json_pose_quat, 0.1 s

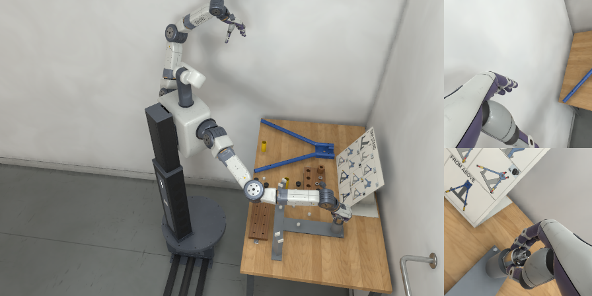R 373 -825 909, 1 2 -100, 87 -50 0, 23, tips 15 27 124, 24 65 125, 6 66 125, -10 43 56, -22 42 51. L 440 87 1468, 0 0 -100, -100 0 0, 96, tips 15 12 123, 21 -106 124, 4 -106 125, -13 -107 122, -28 -104 102. Base. Camera -677 -1368 2425, 41 59 -70, 81 -59 -3
{"right": {"position": [0.373, -0.825, 0.909], "rotation": [0.006, -0.865, -0.501, -0.011], "gripper": 0.023, "thumb": [0.015, 0.027, 0.124], "index": [0.024, 0.065, 0.125], "middle": [0.006, 0.066, 0.125], "ring": [-0.010, 0.043, 0.056], "little": [-0.022, 0.042, 0.051]}, "left": {"position": [0.440, 0.087, 1.468], "rotation": [0.001, -0.708, 0.706, 0.001], "gripper": 0.096, "thumb": [0.015, 0.012, 0.123], "index": [0.021, -0.106, 0.124], "middle": [0.004, -0.106, 0.125], "ring": [-0.013, -0.107, 0.122], "little": [-0.028, -0.104, 0.102]}, "base": [0.000, 0.000, 0.000]}

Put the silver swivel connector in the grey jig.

{"right": {"position": [0.373, -0.824, 0.909], "gripper": 0.009, "thumb": [0.016, 0.041, 0.121], "index": [0.022, 0.058, 0.123], "middle": [0.006, 0.059, 0.123]}, "left": {"position": [0.439, 0.088, 1.468], "rotation": [0.000, -0.709, 0.706, 0.002]}}
